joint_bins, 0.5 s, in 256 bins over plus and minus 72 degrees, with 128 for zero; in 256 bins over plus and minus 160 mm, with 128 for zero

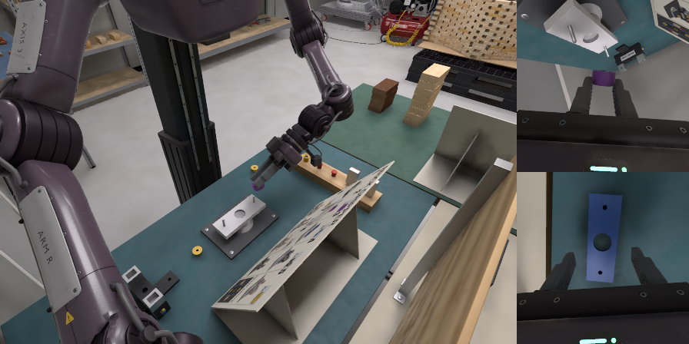R joints 20 44 -21 52 -51 -44 -45, 467 -524 869, 6 -22 -97, -99 -12 -4, 75. L joints 11 23 -48 89 -66 -10 -28, 259 -83 952, -30 -76 -57, 72 -58 39, 27. Torso joints 945. Base. Camera 578 -476 1455, -46 57 -68, 79 61 -2

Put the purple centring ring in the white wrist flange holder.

140 119 128 104 133 125 126 174 116 119 132 113 141 137 137 1 128 128 128 128
